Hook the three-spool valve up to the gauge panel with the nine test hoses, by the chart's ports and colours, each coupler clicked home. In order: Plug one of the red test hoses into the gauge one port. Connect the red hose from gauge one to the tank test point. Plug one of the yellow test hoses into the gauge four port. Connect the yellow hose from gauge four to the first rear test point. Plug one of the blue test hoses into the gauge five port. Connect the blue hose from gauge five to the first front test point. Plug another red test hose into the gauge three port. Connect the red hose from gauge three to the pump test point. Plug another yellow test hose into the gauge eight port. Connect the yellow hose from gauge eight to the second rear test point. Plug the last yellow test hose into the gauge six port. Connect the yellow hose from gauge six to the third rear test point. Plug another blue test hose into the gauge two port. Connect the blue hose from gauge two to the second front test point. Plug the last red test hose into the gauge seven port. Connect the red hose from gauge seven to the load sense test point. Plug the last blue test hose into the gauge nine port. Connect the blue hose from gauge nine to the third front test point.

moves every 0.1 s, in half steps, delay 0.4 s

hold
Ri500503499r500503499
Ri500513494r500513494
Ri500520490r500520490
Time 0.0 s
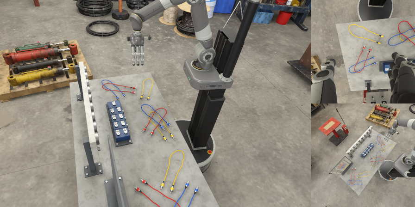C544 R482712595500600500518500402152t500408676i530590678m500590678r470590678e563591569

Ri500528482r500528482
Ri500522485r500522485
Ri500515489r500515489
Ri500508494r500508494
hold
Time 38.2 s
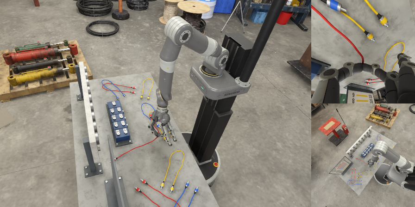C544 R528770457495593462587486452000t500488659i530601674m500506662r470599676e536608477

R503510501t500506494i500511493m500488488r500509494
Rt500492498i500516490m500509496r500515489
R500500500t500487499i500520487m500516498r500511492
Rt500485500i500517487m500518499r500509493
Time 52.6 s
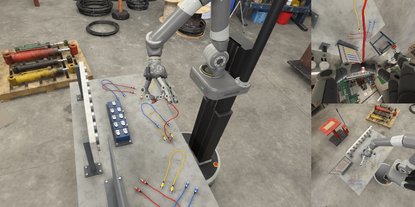C544 R513680441506573432578454457008t500483658i530595676m500514661r470596676e581565519

R426604480485548487500
R426606480484544489500
R422608477488536492500
R420608476492524497500
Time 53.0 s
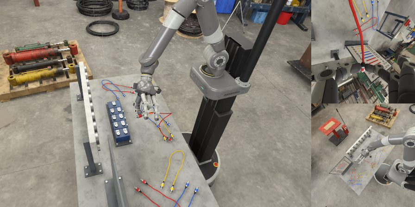C544 R497702435490568427548439437008t500483658i530595676m500514661r470596676e558574515

R421604473496514500500
R424596472
R434576468
R447554468
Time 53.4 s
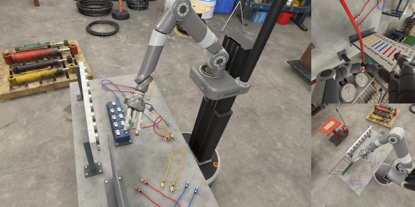C544 R481725430475562426523429433008t500483658i530595676m500514661r470596676e535591511

R463532475
R478516484t500520485m500471480r500498500
R488506492
R494504496t500519486i500499501m500473482
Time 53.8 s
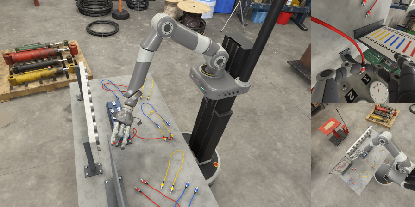C544 R466744423473561426521428433008t500483658i530595676m500514661r470596676e520612505

Rt500516489i500496502m500478486r500497502
Rt500512491i500493503m500483490r500494503
R498500501t500510493i500496502m500486493r500496502
Ri500499500r500499500
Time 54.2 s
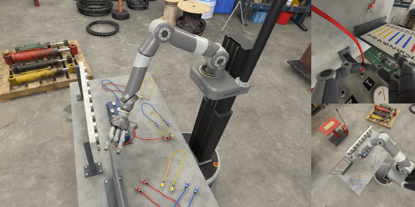C544 R462747419472561426521429433008t500483658i530595676m500514661r470594676e517618502

Ri500503499r500503499
hold
Rt500510493i500503499m500486492r500503499
hold
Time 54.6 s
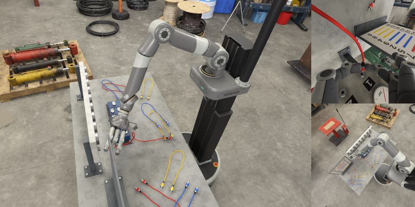C544 R461747419472561426521429433008t500483658i530590678m500514662r470590678e517619502

hold
hold
R496498500504492498500
R490496502505482496500
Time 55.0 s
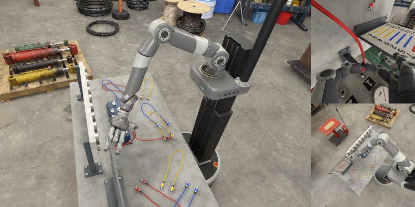C544 R461747419472561426521429433008t500484658i530593677m500514662r470593677e517619502

R486496504507480495500t500511493i500501499m500484491r500501499
R485498505507482495500t500512491m500481488
R487500499505488496500t500514490m500478486
R486502497m500479487
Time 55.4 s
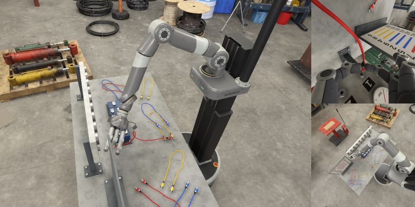C544 R461747419476563426523430433008t500484658i530593677m500514662r470593677e517619502

R487500495t500512492i500499501m500482489r500499501
R488498497t500510493m500485491
R492498497
R492500497i500500499
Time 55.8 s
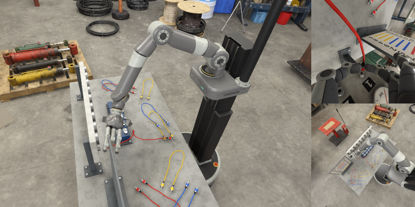C544 R458747419486566426528431433008t500484658i530594676m500514662r470594676e516621502

R493500499i500501499r500501500
R493500499
R490500498m500484490r500501499
R488500497t500512492m500481488
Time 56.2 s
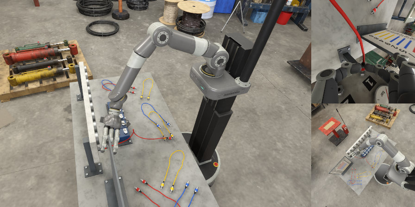C544 R455747418486566426528431433008t500484658i530593677m500514662r470593677e515622501

R488498497t500514491m500478486
R488498497t500515489m500475483
Rt500517489m500472481
Rt500519487m500470478
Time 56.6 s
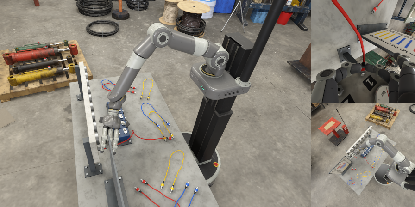C544 R454747418486566426529431433008t500484657i530594676m500515662r470594677e515623501

hold
hold
R495498498t500510494m500483490
R498500501t500499500m500499500
Rt500498500m500501500
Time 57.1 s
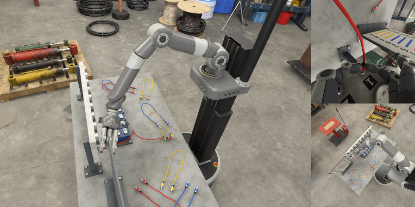C544 R454747418486566426528431433008t500484657i530594676m500515662r470594676e515624500

R500500500t500497500m500503500
R506502498497508503500t500497500m500504500
R512506493494514507500t500498500i500510495m500504499r500510495
R515508494494518507500i500520489m500501499r500517491
R511508495493518505500i500520489r500517491
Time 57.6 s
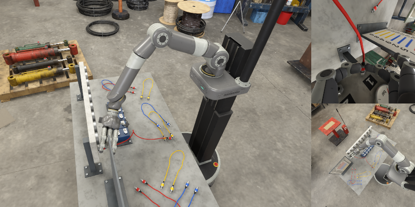C544 R453747418486566426528431433008t500483657i530594676m500514662r470594676e515623501

R507504495497510503500i500515491m500499499r500514491
R504502498499504503500i500510493r500511492
R500500500i500508494r500510492
Rt500504500i500508493m500495499r500510492
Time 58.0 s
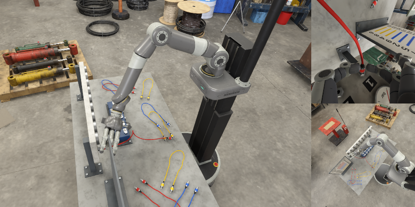C544 R455748417477563426525430433014t500481657i530602672m500518661r470602672e514623503

Rm500494500
Rt500500501
Rt500498500m500495500
Rm500498499
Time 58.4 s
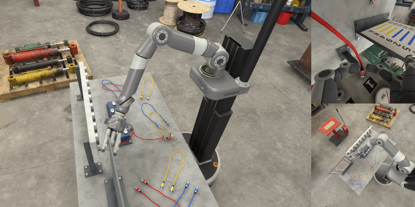C544 R456749416472561426523429433014t500480657i530619662m500518661r470618662e515623503

Rt500506497i500502498m500492495r500497503
Rt500510495i500498502m500487491r500493506
Ri500494505
Ri500492506m500487492r500492506
